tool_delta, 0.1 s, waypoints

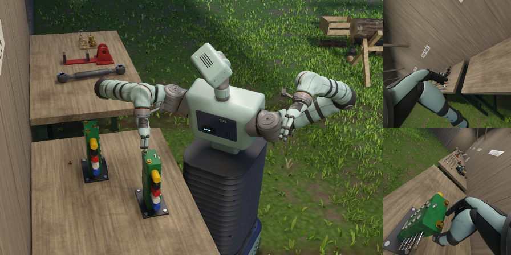R -136 920 1401, -1 100 0, 8 0 -100, 31, tips 12 10 104, 13 69 106, 5 37 62. L 345 758 1261, -15 94 -30, 43 33 84, 81, tips 13 11 103, 20 -88 105, 5 -90 105. Base. Camera 1157, 2 51 86, 100 -4 0

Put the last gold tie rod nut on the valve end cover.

R499499487t500501500i500500500m500500500 L499500500500501499500t500500500i500498499m500500500 B500499501
